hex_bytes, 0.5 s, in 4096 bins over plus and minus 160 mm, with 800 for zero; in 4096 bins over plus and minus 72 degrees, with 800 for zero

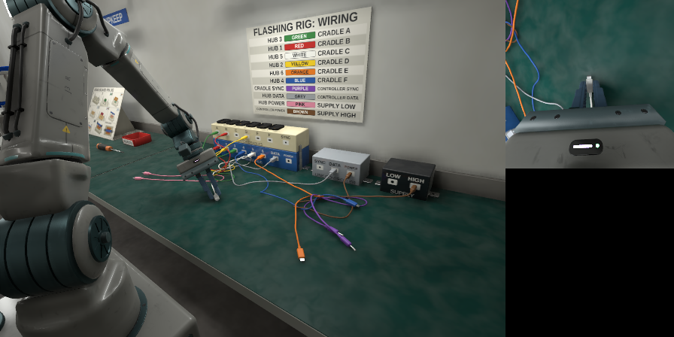R -145 364 675, 37 90 -24, -91 30 -28, 12. Base. Camera 382, -4 40 92, 100 9 0

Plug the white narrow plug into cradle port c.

7F37C38236357FC759E65800800800
